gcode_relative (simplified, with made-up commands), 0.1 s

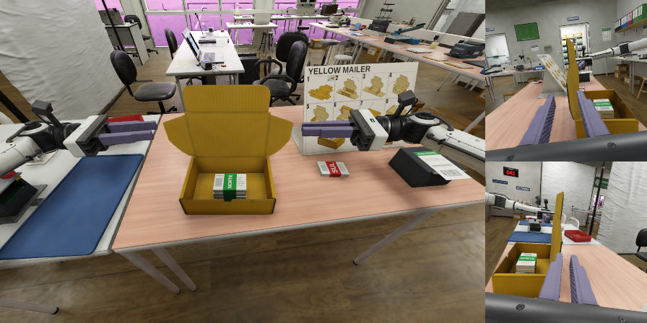R 558 -174 972, 16 98 -12, 99 -16 -2, 14. L 548 250 974, 16 -99 -1, -99 -16 4, 40. Base. Head 0 44. Camera 152 0 1241, 72 0 -70, 0 -100 0

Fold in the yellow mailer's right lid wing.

T1 G91 G1 X5.9 Y-0.4 Z0.8 A1.8 B-0.2 C-0.1 S13.8
